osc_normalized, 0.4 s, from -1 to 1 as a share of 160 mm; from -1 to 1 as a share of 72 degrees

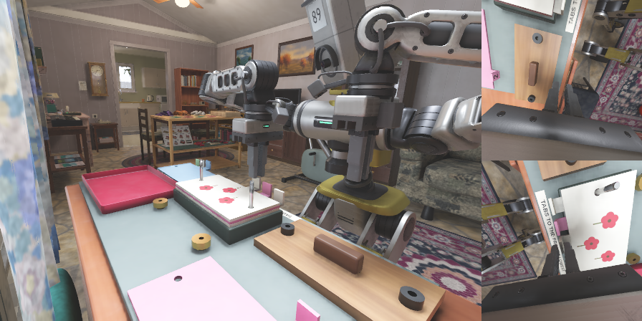R 384 -1 95, 0 0 -100, 100 2 0, 12. L 352 215 143, 0 0 -100, -100 -1 0, 12. Base. Camera 741 407 255, -59 -77 -24, -80 60 2

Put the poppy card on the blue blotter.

[0.001, 0.001, -0.128, 0.000, 0.000, 0.000, 0.78, 0.000, 0.000, 0.000, 0.000, 0.000, 0.000, 0.77, 0.000, 0.000, 0.000]
